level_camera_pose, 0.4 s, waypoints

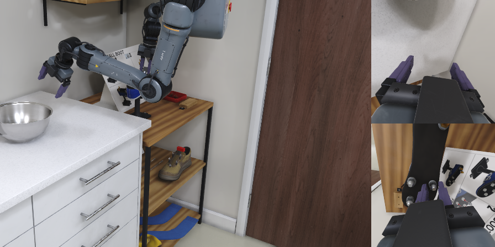R -160 571 2087, -14 99 1, -99 -14 7, 27. L -499 544 1667, -48 83 30, -73 -56 39, 94. Base. Camera 787, 3 37 93, 100 -7 0
R460643772486599501401486507027 L375636667452583530427444539094 B500500500

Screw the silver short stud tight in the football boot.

R460643772490600501431494428027
